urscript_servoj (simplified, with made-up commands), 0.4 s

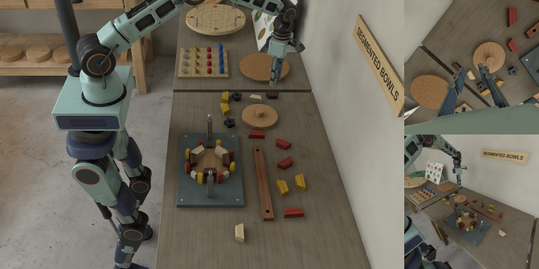R joints -22 56 -5 60 5 64 44, 644 211 161, 0 0 -100, -46 -89 0, 39. Torso joints 440. Base. Camera 367 -1033 1042, -1 72 -69, 100 0 0
servoj([-0.3754, 0.9861, -0.0906, 1.0459, 0.0867, 1.1085, 0.7662])
rq_move(183)
set_torso([0.440])
set_base([0.000, 0.000, 0.0000])

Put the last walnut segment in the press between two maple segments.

servoj([-0.4161, 1.1616, -0.0327, 0.8399, 0.0316, 1.1300, 0.5781])
set_base([0.000, 0.000, -0.0001])
